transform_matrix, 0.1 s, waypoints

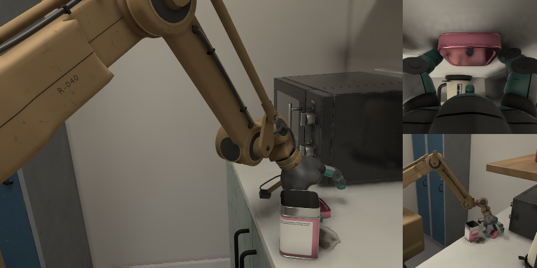R 461 -567 916, 0 -57 -82, 86 -42 29, 100, tips 0 -59 120, 53 31 119, -52 30 120. Camera -212 -269 1300, 96 -3 -28, -5 -100 -6
matrix: 0.504 0.864 0.001 0.461 0.712 -0.415 -0.566 -0.567 -0.488 0.286 -0.825 0.916; gripper: 0.100; thumb: 0.000 -0.059 0.120; index: 0.053 0.031 0.119; middle: -0.052 0.030 0.120

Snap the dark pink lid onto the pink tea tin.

matrix: 0.508 0.862 0.002 0.461 0.715 -0.420 -0.559 -0.569 -0.481 0.285 -0.829 0.915; gripper: 0.083; thumb: 0.000 -0.053 0.120; index: 0.046 0.027 0.119; middle: -0.046 0.027 0.120
